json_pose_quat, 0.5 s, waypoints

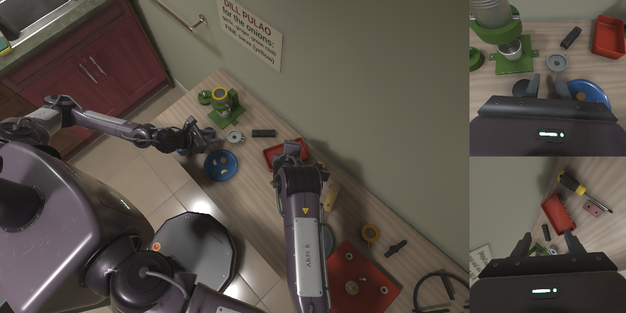R 534 -242 199, 52 25 -82, -74 -34 -57, 68. L 487 55 59, 70 -27 -67, -36 -93 0, 31. Base. Camera 237 -373 952, 24 32 -92, 62 -78 -11
{"right": {"position": [0.534, -0.242, 0.199], "rotation": [0.256, -0.804, 0.513, -0.159], "gripper": 0.068}, "left": {"position": [0.487, 0.055, 0.059], "rotation": [0.074, 0.897, -0.165, 0.402], "gripper": 0.031}, "base": [0.000, 0.000, 0.000]}

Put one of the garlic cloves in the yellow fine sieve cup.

{"right": {"position": [0.533, -0.243, 0.200]}, "left": {"position": [0.408, -0.044, 0.054], "rotation": [0.059, 0.936, -0.196, 0.287], "gripper": 0.023}}
